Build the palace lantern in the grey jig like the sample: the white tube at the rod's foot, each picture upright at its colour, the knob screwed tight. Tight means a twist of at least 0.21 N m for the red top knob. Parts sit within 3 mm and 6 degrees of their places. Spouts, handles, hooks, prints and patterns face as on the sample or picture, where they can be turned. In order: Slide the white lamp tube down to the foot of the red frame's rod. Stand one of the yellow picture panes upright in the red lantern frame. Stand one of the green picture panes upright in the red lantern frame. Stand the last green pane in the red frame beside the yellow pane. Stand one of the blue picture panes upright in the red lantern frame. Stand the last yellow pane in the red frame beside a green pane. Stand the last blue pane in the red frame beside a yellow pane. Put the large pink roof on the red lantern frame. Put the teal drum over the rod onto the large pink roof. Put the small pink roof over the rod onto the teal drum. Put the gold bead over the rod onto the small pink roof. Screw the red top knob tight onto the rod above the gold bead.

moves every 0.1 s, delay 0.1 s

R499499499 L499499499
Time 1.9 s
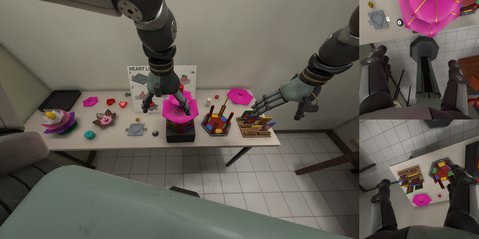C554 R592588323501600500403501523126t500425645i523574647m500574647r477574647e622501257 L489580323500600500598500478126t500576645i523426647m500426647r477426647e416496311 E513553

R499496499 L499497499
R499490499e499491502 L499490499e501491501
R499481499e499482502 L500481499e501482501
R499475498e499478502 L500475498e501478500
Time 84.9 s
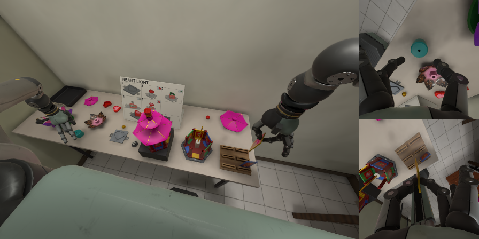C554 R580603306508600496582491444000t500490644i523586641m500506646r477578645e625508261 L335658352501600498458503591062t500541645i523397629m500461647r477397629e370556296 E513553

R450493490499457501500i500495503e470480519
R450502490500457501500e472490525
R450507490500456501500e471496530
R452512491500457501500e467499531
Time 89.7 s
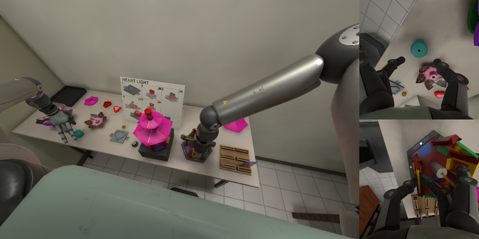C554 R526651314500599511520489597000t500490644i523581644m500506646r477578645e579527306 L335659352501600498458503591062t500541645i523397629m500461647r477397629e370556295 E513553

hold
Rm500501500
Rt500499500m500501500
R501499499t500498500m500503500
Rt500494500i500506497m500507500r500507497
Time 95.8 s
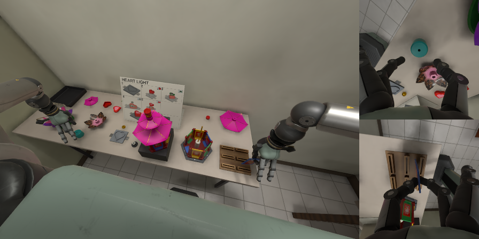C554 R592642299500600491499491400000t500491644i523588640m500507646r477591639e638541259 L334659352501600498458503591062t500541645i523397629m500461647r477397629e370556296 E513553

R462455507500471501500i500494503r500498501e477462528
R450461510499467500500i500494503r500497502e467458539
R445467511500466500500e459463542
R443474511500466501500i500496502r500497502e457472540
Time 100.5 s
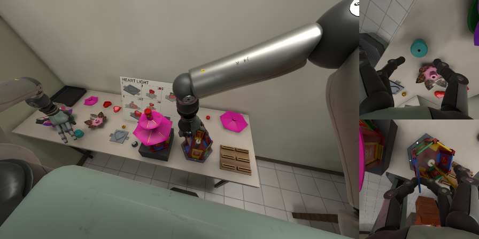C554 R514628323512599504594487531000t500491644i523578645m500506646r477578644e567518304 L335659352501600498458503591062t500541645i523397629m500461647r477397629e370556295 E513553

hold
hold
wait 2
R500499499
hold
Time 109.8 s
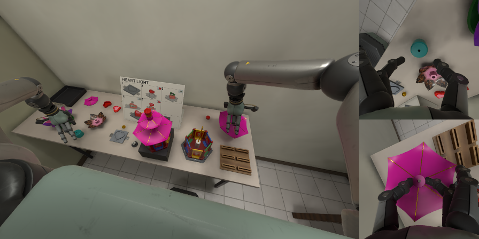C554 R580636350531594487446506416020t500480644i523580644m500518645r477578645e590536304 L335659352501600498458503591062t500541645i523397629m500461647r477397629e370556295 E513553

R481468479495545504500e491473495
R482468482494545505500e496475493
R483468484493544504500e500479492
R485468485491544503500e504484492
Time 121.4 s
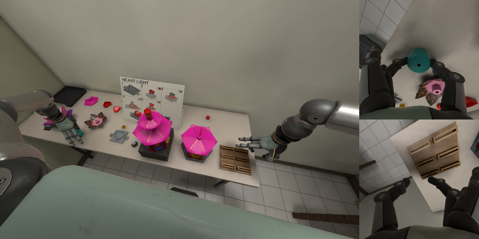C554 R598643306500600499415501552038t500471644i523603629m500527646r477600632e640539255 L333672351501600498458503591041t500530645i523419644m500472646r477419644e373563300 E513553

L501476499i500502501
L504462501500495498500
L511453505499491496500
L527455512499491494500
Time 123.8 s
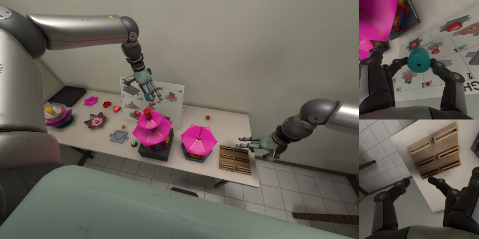C554 R598643306500600499415500552038t500471644i523603629m500527646r477600632e639539254 L460614378512599488430517570041t500530645i523422645m500472646r477422645e409526326 E513553

L559491476501504503500e534494509
L557493470501506503500e534488505
L555494465502508502500e537484503
L552493463502509502500e535488502
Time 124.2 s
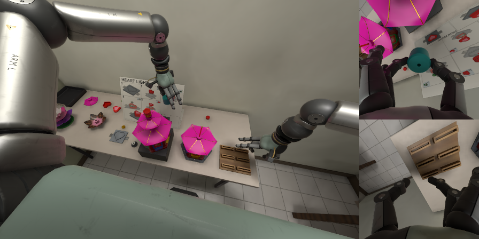C554 R598643305500600499415500552038t500471644i523603629m500527646r477600632e639539254 L486611367506599489435512575041t500530645i523422645m500472646r477422645e424521329 E513553

L552492460502509502500e537492502
L550492459503509501500e537493500
L548492460503509500500e535494499
L542493463503509499500e532495498
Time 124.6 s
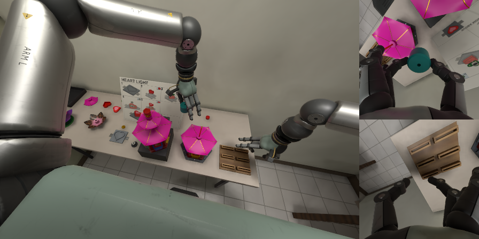C554 R598643306500600499415500552038t500471644i523603629m500527646r477600632e639539255 L509608350502600493446506584041t500530645i523422645m500472646r477422645e439516330 E513553

L536494467504508498500
L525496475503506498500
L516497483502504499500
L507498492
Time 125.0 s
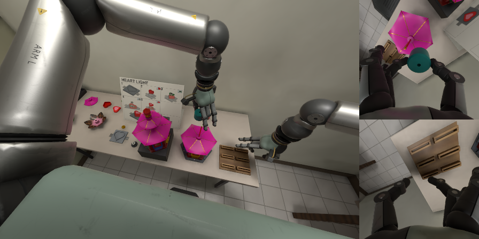C554 R598643306500600499415500552038t500471644i523603629m500527646r477600632e639539255 L524606338502600498455503589041t500530645i523422645m500472646r477422645e450514329 E513553

hold
L498499499500500499500
L498499499
hold
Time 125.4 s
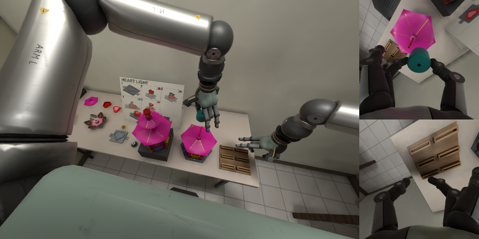C554 R598643306500600499415500552038t500471644i523603629m500527646r477600632e639539255 L525606337503600499456502590041t500530645i523422645m500472646r477422645e452513328 E513553

hold
hold
L498500500
L497501500
L497501500
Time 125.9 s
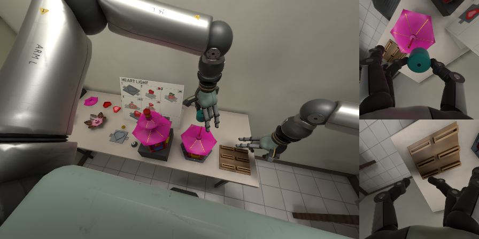C554 R598643306500600499415500552038t500471644i523603629m500527646r477600632e639539255 L525606337503600499456503590041t500530645i523422645m500472646r477422645e452513328 E513553

hold
hold
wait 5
L499499497
L500500488499500501500
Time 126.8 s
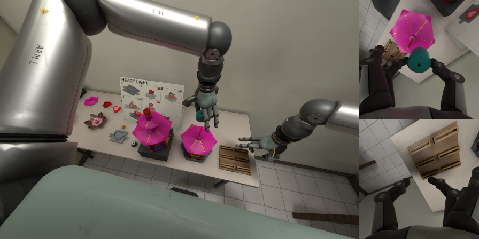C554 R598643306500600499415500552038t500471644i523603629m500527646r477600632e639539255 L525606337503600499456503590041t500530645i523422645m500472646r477422645e452514328 E513553

L501503480
L501506480
L500508485
L499505492
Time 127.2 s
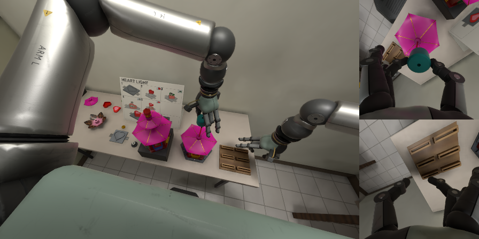C554 R598643306500600499415500552038t500471644i523603629m500527646r477600632e639539255 L525608331502600498456503590041t500530645i523422645m500472646r477422645e453515329 E513553

L499501497
hold
hold
L499500499
L498502499
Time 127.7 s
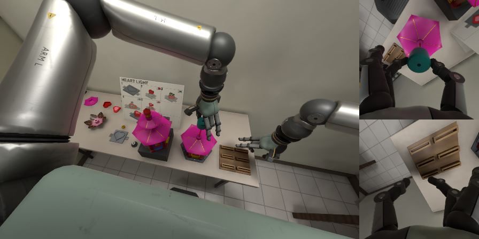C554 R598643306500600499415500552038t500471644i523603629m500527646r477600632e639539255 L526609329502600498456503590041t500530645i523422645m500472646r477422645e453515329 E513553

L498504499
L498505499
L499505499
L499504499
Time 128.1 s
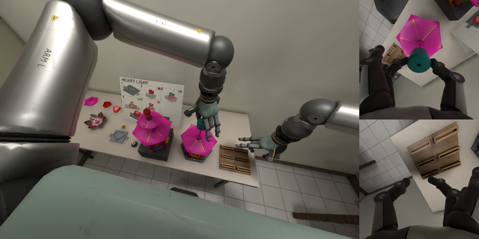C554 R598643306500600499415500552038t500471644i523603629m500527646r477600632e639539255 L526611329502600498456503590041t500530645i523422645m500472646r477422645e453516329 E513553

L499502499
hold
hold
L498510499
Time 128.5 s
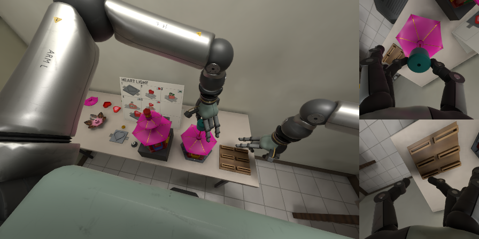C554 R598643306500600499415500552038t500471644i523603629m500527646r477600632e639539255 L526612329502600498456503590041t500530645i523422645m500472646r477422645e454517330 E513553

L498522499500500501500e507510503
L498532499
L498537499
L498534499
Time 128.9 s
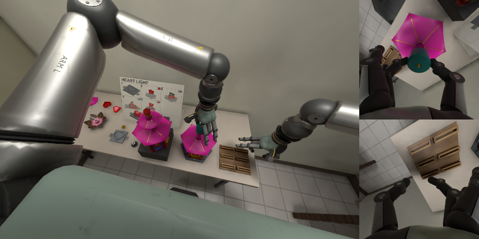C554 R598643306500600499415500552038t500471644i523603629m500527646r477600632e639539255 L525623329501600498456503590041t500530645i523422645m500472646r477422645e456521331 E513553

L498527499
L498517499
L499509499t500488497m500520494
Lt500496499m500507499
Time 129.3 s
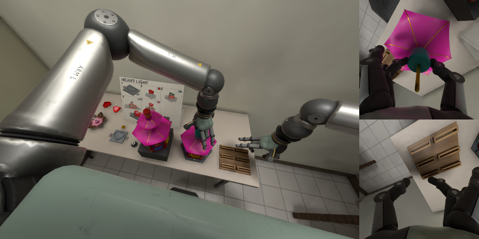C554 R598643306500600499415500552038t500471644i523603629m500527646r477600632e639539255 L525634329501600498456503590041t500530645i523422645m500472646r477422645e458529333 E513553

L498501499t500501500m500499500
hold
Lt500501500
Lt500501500m500499500
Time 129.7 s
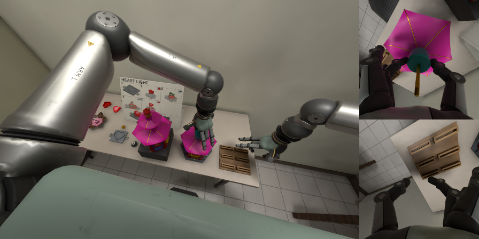C554 R598643306500600499415500552038t500471644i523603629m500527646r477600632e639539255 L525635329501600498456503590044t500532645i523422645m500470647r477422645e458530333 E513553

Lt500503500m500498500
Lt500507500i500492496m500493500r500492496
Lt500507500i500486492r500486492
Lt500505500i500486492r500481488
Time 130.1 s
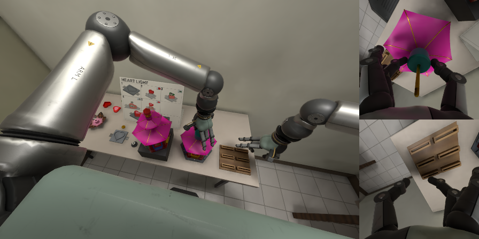C554 R598643306500600499415500552038t500471644i523603629m500527646r477600632e639539255 L525635329501600498456503590051t500535645i523419644m500466647r477419644e458530333 E513553

R500498500 L499497499t500502500i500487491m500498500r500484489
R507496501500494500500 L499489499i500488491r500488491
R514494503500488500500 L499478499i500490492r500493494
R520494503501485500500 L499463499e495477494
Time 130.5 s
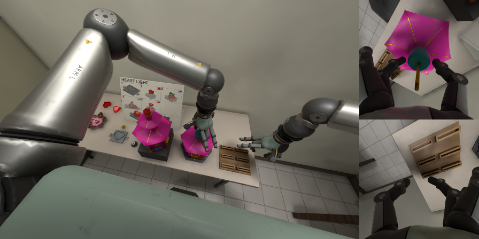C554 R600642306500600499412500547038t500471644i523603629m500527646r477600632e639539254 L525632329501600498456502590057t500538645i523403633m500463647r477401632e458529333 E513553

R522496504501484499500 L498451500i500496497r500498498e492469491
R523498504500483499500 L494443502e487467489
R523498505500483499500 L487441507500499500500r500499499e482468488
R523498506500483500500e502506495 L473450516500496500500e472466485
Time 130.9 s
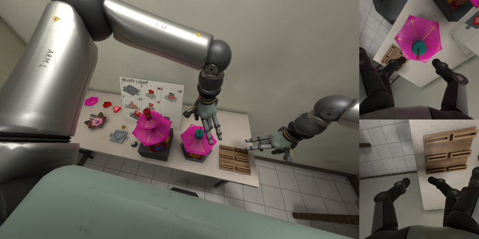C554 R610642308500600500403500524038t500471644i523603629m500527646r477600632e640539250 L524610330502600498456502590057t500538645i523397629m500463647r477398629e453517330 E513553

R522498505500484500500 L459464522500491500500e463472486
R522499504500484499500 L449477526500482500500e456486491
R522499506500483499500 L443489528500474501500e456490490
R523501505500483499500 L441498527500471501500e458496490
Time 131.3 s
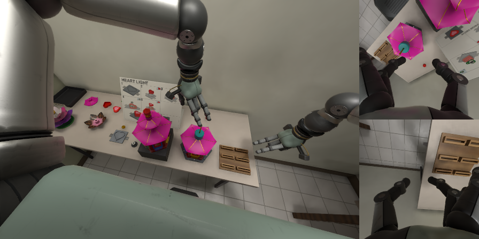C554 R621641311500600499400500499038t500471644i523603629m500527646r477600632e641540248 L505596340502600499438502578057t500538645i523397629m500463647r477398629e436506324 E513553

R523501505500484500500 L441502526500471501500e458505493
R521502504500488500500 L440506524500470501500e458512494
R515503503501493499500e500506502 L440508523500471501500e460514493
R507502501e501507501 L439510521500471501500e462515492
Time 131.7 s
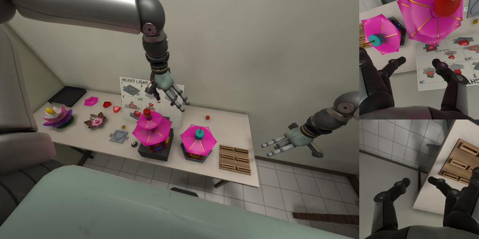C554 R631642313500600499402500478038t500471644i523603629m500527646r477600632e641540248 L480597352502600499410502544057t500538645i523397629m500463647r477398629e416506320 E513553

L439512520501470501500e464516491
L439514519501470501500e467517490
L439515518500471501500e471518490
L439516517500471501500e473518490
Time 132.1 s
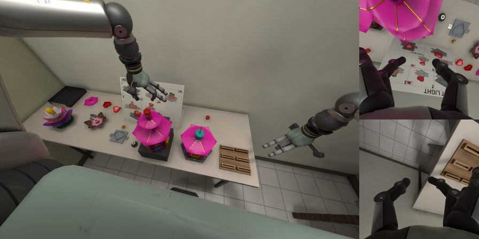C554 R632643314501600500403501477038t500471644i523603629m500527646r477600632e642542247 L454603361502600500400502500057t500538645i523397629m500463647r477398629e399514315 E513553

L440517516501471501500e476518490
R500500499 L440518514501476502500e479517490
L439518513500481501500e481518491
L441518512500489500500e483519492
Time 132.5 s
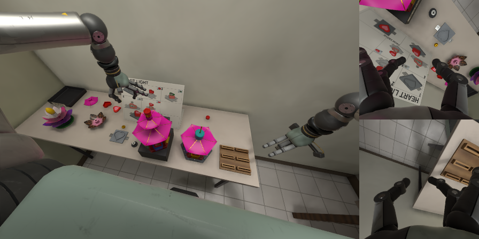C554 R632643314501600500403501477038t500471644i523603629m500527646r477600632e642542247 L427611368501600500408500461057t500538645i523397629m500463647r477398629e387522310 E513553

L440520511
L440522509
L441521508501501501500
L441522507
